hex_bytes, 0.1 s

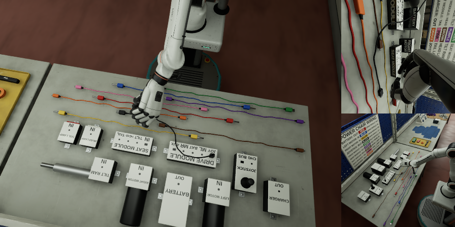R -146 862 347, -74 66 -7, 16 8 -98, 13, tips 25 42 155, 25 92 156, 9 62 106, -14 57 94, -31 56 84. Base. Camera 1790, 1 93 37, 100 -1 0

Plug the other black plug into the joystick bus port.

7B67AA8C786E7D98C1E76800800800800800800800800800800800800800800800800800800
